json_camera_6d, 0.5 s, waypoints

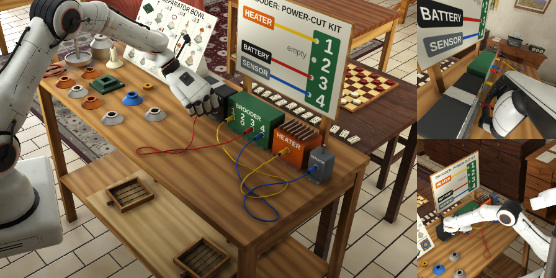R -1 -93 1680, 27 61 74, 66 44 -61, 0, tips 25 52 154, 26 79 156, 9 64 89, -14 62 79, -32 59 72. Base. Camera 951, 0 -81 -59
{"arm": {"position": [-0.001, -0.093, 1.680], "rotation": [0.702, -0.653, 0.285, 0.660, 0.444, -0.607], "gripper": 0.000, "thumb": [0.025, 0.052, 0.154], "index": [0.026, 0.079, 0.156], "middle": [0.009, 0.064, 0.089], "ring": [-0.014, 0.062, 0.079], "little": [-0.032, 0.059, 0.072]}, "base": [0.000, 0.000, 0.000]}

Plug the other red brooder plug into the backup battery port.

{"arm": {"position": [0.009, -0.098, 1.688], "rotation": [0.700, -0.655, 0.284, 0.661, 0.444, -0.605], "gripper": 0.000, "thumb": [0.029, 0.065, 0.148], "index": [0.029, 0.066, 0.149], "middle": [0.009, 0.064, 0.088], "ring": [-0.015, 0.062, 0.079], "little": [-0.031, 0.059, 0.072]}, "base": [0.000, 0.000, 0.000]}
